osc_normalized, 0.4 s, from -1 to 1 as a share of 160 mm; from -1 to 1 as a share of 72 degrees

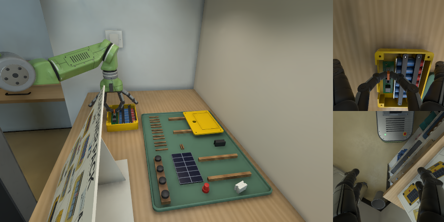R 377 -92 962, 0 0 -100, 0 100 0, 126, tips 18 -74 147, 18 74 147, -18 74 147, -18 -74 147. L 100 510 835, 0 1 -100, 62 79 1, 126, tips 18 102 129, 18 -104 128, -18 -8 144, -18 8 145. Base. Camera 726 86 1237, -53 69 -49, 78 63 5

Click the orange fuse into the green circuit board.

[0.000, 0.000, 0.000, 0.000, 0.000, 0.000, -1.00, 0.000, 0.000, 0.000, 0.000, 0.000, 0.000, 0.000, 0.000, 0.000, 0.000, 0.000, 0.000, 0.001, -0.002, -0.022, 0.000, 0.000, 0.000, -1.00, 0.000, 0.000, 0.000, 0.000, 0.000, 0.000, 0.000, 0.000, 0.000, 0.000, 0.000, 0.000, 0.000, 0.000, 0.000]
